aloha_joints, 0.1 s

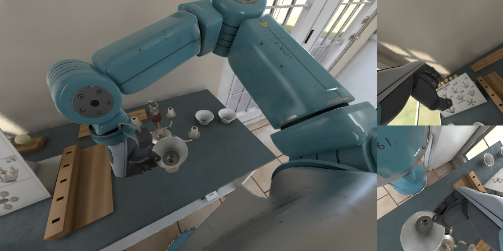R joints 125 18 -100 118 109 -80 6, 347 -71 209, -1 -63 -78, 0 78 -63, 0, tips 15 37 124, 21 50 125, 4 51 126. L joints 151 42 -93 63 96 -99 22, 539 329 549, 0 0 -100, -100 0 0, 50, tips 15 -14 125, 21 -79 125, 4 -80 126. Torso joints 224. Base. Head -37 47. Camera 167 -48 517, 54 -41 -73, -61 -79 0
[2.638, 0.730, -1.615, 1.107, 1.671, -1.732, 0.377, 0.52, 0.015, -0.014, 0.125, 0.021, -0.079, 0.125, 0.004, -0.080, 0.126, 2.183, 0.312, -1.738, 2.057, 1.911, -1.397, 0.112, 0.00, 0.015, 0.037, 0.124, 0.021, 0.050, 0.125, 0.004, 0.051, 0.126, 0.224, 0.000, 0.000, 0.000, -0.654, 0.821]

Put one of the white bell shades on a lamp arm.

[2.638, 0.730, -1.615, 1.108, 1.672, -1.732, 0.377, 0.52, 0.015, -0.014, 0.125, 0.021, -0.079, 0.125, 0.004, -0.080, 0.125, 2.152, 0.294, -1.748, 2.001, 1.934, -1.416, 0.070, 0.00, 0.016, 0.049, 0.120, 0.020, 0.042, 0.122, 0.004, 0.046, 0.123, 0.224, 0.000, 0.000, 0.000, -0.654, 0.820]
